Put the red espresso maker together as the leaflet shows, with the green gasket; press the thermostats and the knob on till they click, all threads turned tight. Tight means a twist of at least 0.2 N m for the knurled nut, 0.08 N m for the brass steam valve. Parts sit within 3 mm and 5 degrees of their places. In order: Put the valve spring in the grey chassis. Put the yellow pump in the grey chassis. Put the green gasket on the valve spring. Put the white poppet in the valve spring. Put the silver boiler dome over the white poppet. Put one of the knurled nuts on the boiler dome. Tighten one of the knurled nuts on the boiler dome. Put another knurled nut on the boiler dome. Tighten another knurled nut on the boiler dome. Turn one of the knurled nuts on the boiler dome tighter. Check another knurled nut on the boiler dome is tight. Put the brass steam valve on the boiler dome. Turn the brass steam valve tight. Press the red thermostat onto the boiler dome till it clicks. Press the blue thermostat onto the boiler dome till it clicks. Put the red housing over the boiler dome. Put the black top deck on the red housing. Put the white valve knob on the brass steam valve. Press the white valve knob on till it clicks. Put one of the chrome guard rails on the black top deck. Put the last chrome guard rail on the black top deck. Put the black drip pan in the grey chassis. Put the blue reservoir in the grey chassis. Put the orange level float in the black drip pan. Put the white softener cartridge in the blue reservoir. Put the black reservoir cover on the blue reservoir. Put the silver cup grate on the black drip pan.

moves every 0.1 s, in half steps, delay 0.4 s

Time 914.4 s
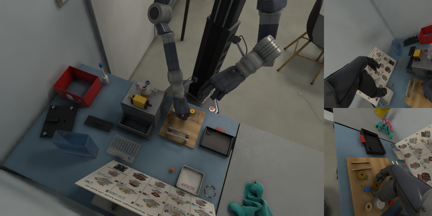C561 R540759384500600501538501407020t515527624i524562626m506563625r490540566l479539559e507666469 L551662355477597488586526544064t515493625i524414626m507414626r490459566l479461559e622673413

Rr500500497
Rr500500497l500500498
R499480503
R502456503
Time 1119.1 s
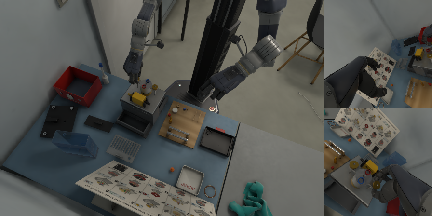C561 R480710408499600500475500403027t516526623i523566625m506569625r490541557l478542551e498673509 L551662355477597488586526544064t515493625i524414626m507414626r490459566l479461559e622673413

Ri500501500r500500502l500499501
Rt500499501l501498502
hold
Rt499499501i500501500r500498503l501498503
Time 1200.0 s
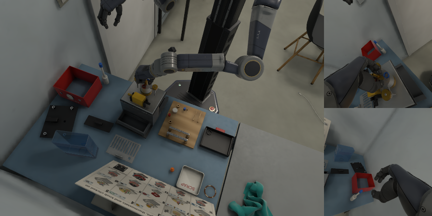C561 R452663446478597486418474448030t515524624i524569626m507569625r490540566l479539560e514677511 L491708402500600500596500471020t515470625i523436626m506435626r490459566l479461560e592657383

L503502501499396498500
L503502501498394497500
L503502501498394497500e415488532
L503500501499396498500
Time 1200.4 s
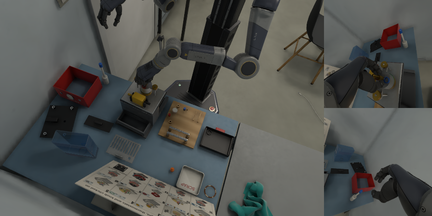C561 R452663446478597486418474448030t515524624i524569626m507569625r490540566l479539560e514677511 L490707402499600501587500550020t515470625i523436626m506435626r490459566l479461560e591666395

L503498501497426499500
L504500502498470497500
L504500500499494498500
hold
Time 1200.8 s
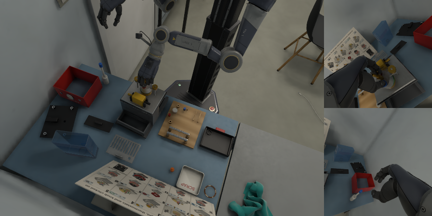C561 R452663446478597486418474448030t515524624i524569626m507569625r490540566l479539560e514677511 L490707402499600501534499594020t515470625i523436626m506435626r490459566l479461560e575665403

hold
Lt500495500i500505500m500506500
hold
Lt500495500i500506500m500506500
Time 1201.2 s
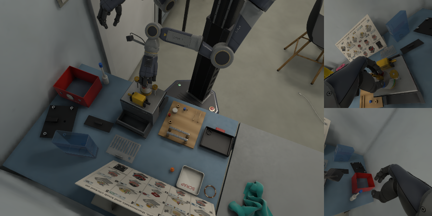C561 R452663446478597486418474448030t515524624i524569626m507569625r490540566l479539560e514677511 L490707402499600500521500598020t515470625i523436626m506435626r490459566l479461560e572664405

L503500501500502500500t500495500i500506500m500506500
L503498501500508500500t500499500i500506500m500501500
L504498502500520500500i500506500m500500499
L503500501500554500500t500495499i500502499m500504498e544512477
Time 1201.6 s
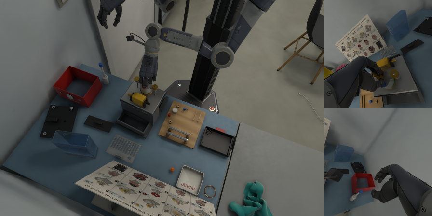C561 R452663447479597486418474448030t515524624i524569626m507569625r490540566l479539560e514677511 L490707402500600500521500598011t515466625i523441626m506440626r490459566l479461560e572664405

L503500501500588500500t500491497i499504498m500507497r500500499l500500499
L507500501500602500500t500488497m500507498r500500497l501500497e582512470
L507500501500604500500t500487496i499504498m500507498
L504498500500604500500i499505498m500508497r500500497e554484453
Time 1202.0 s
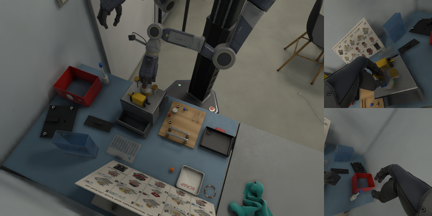C561 R451663447479597486418474448030t515524624i524569626m507569625r490540566l479539560e514677511 L490708402500600500550500587008t515466625i524445626m506442626r490459566l479461560e577666402

L503498498501604502500t500488496i498506498r500500497l500500497
L503500498503598501500
L503500498500590500500r500500497
L502500496500588500500r500500497l500499498
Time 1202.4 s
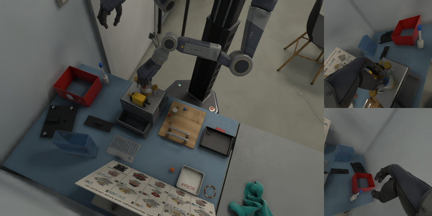C561 R452663447478597486418474448030t515524624i524569626m507569625r490540566l479539560e514677511 L491708402501600499597499525006t516464625i524445625m506442626r490459563l479461557e592666394

L502500496502586499500
L501500497502588499500t499488496r499499497l500499498
L500500496501594502500
L500500496501598502500
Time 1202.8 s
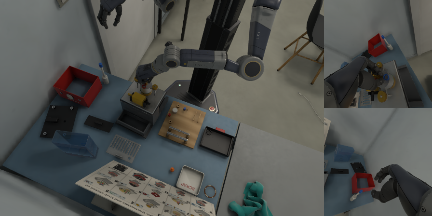C561 R452663447478597486418474448030t515524624i524569626m507569625r490540566l479539560e514677511 L491708402501600499590499457006t516464625i523445626m507442626r491459559l479460554e591655382

L498500497500602500500r500499499l500499499
L497498499502594499500
L497496499503556501500
hold
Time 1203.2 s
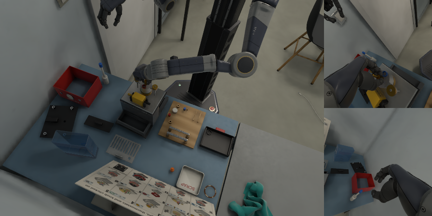C561 R452663447478597486418474448030t515524624i524569626m507569625r490540566l479539560e514677511 L491708402500600499548499412006t516464625i523445626m507442626r490459557l478460552e576647380

hold
Lt497488496m499507497r500499499
hold
hold
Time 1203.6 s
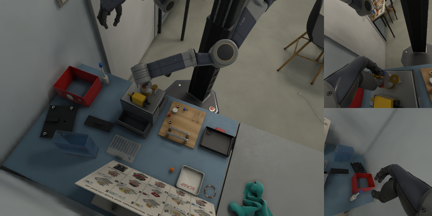C561 R452663446478597486418474448030t515524624i524569626m507569625r490540566l479539560e514677511 L491708402500600501505501400006t517464625i524444626m507442626r490458556l478459551e562641385

hold
hold
hold
hold
L501500502500500500500
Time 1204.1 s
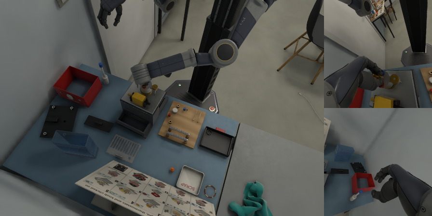C561 R452663446478597486418474448030t515524624i524569626m507569625r490540566l479539560e514677511 L491708402500600500505500400006t516464625i524445626m506442626r490457556l478459551e562641385

hold
hold
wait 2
L498498501t498493498i500503499m500504499
L497498502t500499500i500501500m500501500
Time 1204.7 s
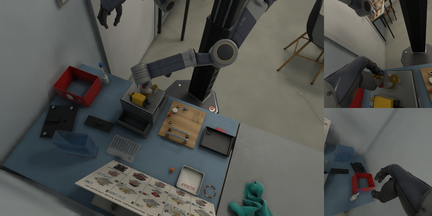C561 R452663446478597486418474448030t515524624i524569626m507569625r490540566l479539560e514677511 L491708402500600501505501400006t516464625i523445626m506442626r490457556l478459551e562641385

Lt500501500i500499500m500499500
L498498501498498501500t500503500i499497500m500497500
L498498501498492501500t499503500i500496500m500496500
L500498500500480500500t499506499i500492499m500494499r500501502l500500502
L503500501500446500500t499505499i500492499m500496499r500501504
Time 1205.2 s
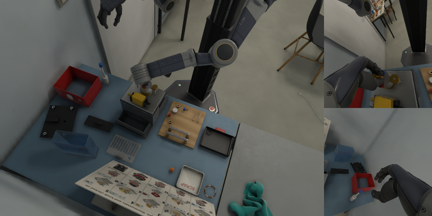C561 R452663446478597486418474448030t515524624i524569626m507569625r490540566l479539560e514677511 L491708402500600500505500400008t517465625i524444626m506442626r490457556l478459551e562641385

L505500502500412500500t499502499i500495499l501502505
L507498501500400500500t499500500i500499500r500501506l500501503e600546482
L505496502500400500500l501503504
L503498505501406502500r500500503l501501503
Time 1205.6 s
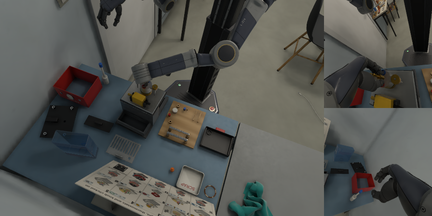C561 R451663446479597486418474448030t515524624i524569626m507569625r490540566l479539560e514677511 L490708401500600500518499402018t516470625i524438625m506436626r490458557l478459552e569644382

L501498506501410502500i500501500r500500502
L500498504500412500500r500500502
L499498503500414500500l500500501
L499500503500412500500l500500501
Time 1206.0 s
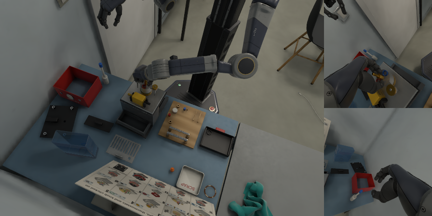C561 R452663446478597486418474448030t515524624i524569626m507569625r490540566l479539560e514677511 L491708401500600500585500447021t515471624i524435625m506435625r490459563l479461557e588654381

L501500502499404498500r500501501
L503500501499398498500e464528555
L503502501499396498500
L502504499499394498500
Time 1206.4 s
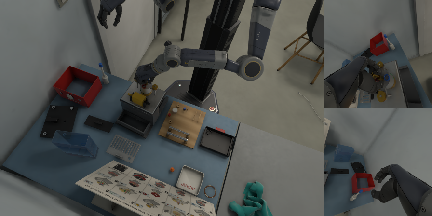C561 R452663446479597486418474448030t515524624i524569626m507569625r490540566l479539560e514677511 L491707402500600501599500511020t515471624i524436625m506435625r490459565l479461559e594663390

L503502501499394498500e411484530
L503500501498404497500
L504498502498444497500
L505500504499482498500
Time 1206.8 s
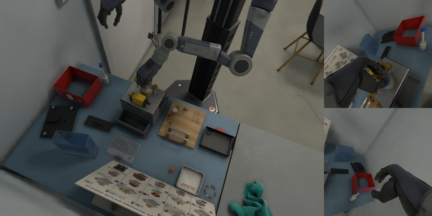C561 R452663447478597486418474448030t515524624i524569626m507569625r490540566l479539560e514677511 L490707402499600501570500572020t515471624i524436625m506435625r490460566l479461559e583667401

hold
hold
hold
hold
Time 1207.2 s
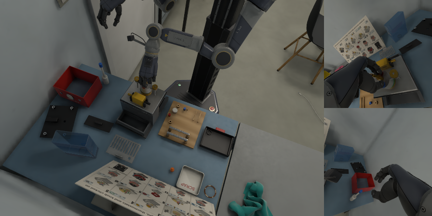C561 R451663447479597486418474448030t515524624i524569626m507569625r490540566l479539560e514677511 L490708402499600500521500598020t515471624i524436625m506435625r490460566l479461559e572664405

hold
hold
L503498501
hold
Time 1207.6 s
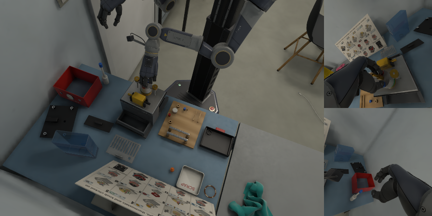C561 R452663446479597486418474448030t515524624i524569626m507569625r490540566l479539560e514677511 L491708402500600500521500598020t515471624i524436625m506435625r490460566l479461559e572664405

hold
hold
hold
hold
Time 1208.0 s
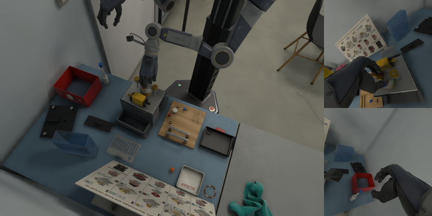C561 R452663447479597486418474448030t515524624i524569626m507569625r490540566l479539560e514677511 L490708402500600500521500598020t515471624i524436625m506435625r490460566l479461559e571664405

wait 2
Lt500498500i500502500m500503500
Lt500495500i500504500m500505500
Li500504500m500505500
L503500501500502500500t500495500i500504500m500505500
L503500501500508500500t500496500i500505500m500505500
L503498501500520500500t499500500m500501500
